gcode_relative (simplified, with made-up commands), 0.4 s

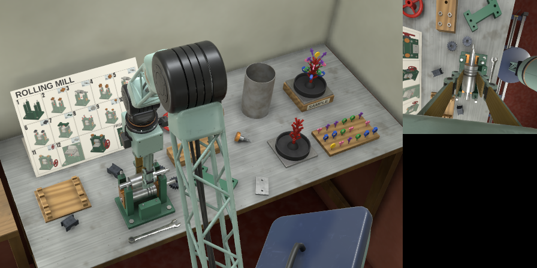R -30 -596 144, 0 0 -100, 3 100 0, 40. Base. Camera 411 469 1611, -34 -58 -74, -88 47 4

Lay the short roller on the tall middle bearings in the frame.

G91 G1 X0.0 Y-0.2 Z-3.1 A-0.2 B-0.6 C-0.5 S31.0
